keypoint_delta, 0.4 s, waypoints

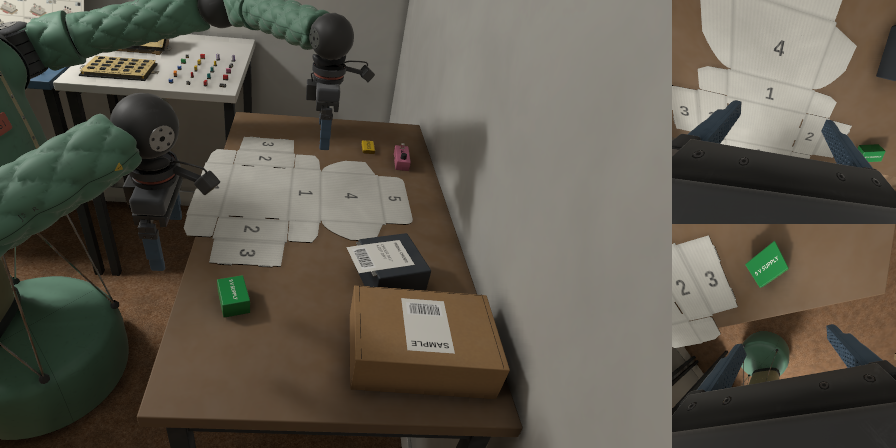R -233 534 637, 0 100 8, 2 8 -100, 110. L 18 510 1013, 0 100 0, 3 0 -100, 110. Base. Camera 704, 5 60 80, 100 -9 0

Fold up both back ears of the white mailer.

R578518581498504468497498531 L485531585498497528502502458 B500500500
